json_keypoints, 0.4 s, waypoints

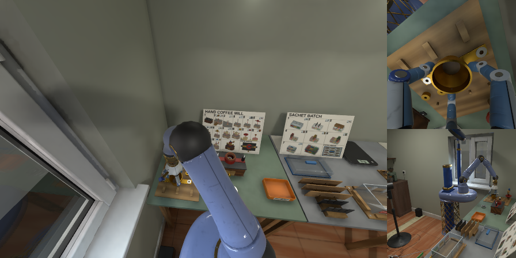R 414 255 53, 0 0 -100, 91 41 0, 72, tips 0 -45 146, 38 22 146, -37 22 146. Base. Head 0 42. Camera 24 151 783, 74 0 -67, 0 -100 0
{"arm": {"points": [414.6, 255.5, 173.5, 372.2, 236.5, 53.7, 456.0, 273.7, 53.3], "thumb": [0.0, -44.5, 146.0], "index": [38.2, 22.0, 146.1], "middle": [-36.9, 21.8, 146.0]}, "base": [0.0, 0.0, 0.000], "head": [0.000, 0.731]}

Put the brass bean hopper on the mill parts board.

{"arm": {"points": [414.5, 255.2, 171.4, 371.8, 236.3, 51.6, 456.3, 273.9, 51.2], "thumb": [0.0, -45.5, 146.0], "index": [39.3, 22.1, 146.2], "middle": [-38.1, 21.8, 146.0]}, "base": [-0.2, 0.0, 0.000], "head": [-0.001, 0.730]}
